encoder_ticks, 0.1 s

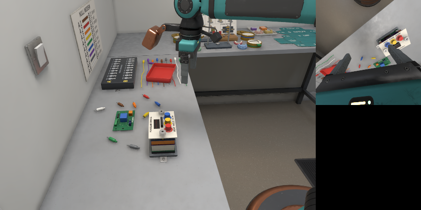R joints 13 -6 99 0 87 -13, 582 -120 1029, 0 0 -100, 0 100 0, 110. Base. Camera 422 576 1372, 31 -77 -56, -94 -35 -4
2195,1979,3172,2047,3040,1901,110,0,0,2048

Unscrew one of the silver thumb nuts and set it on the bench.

2183,1980,3176,2047,3036,1896,110,0,0,2048
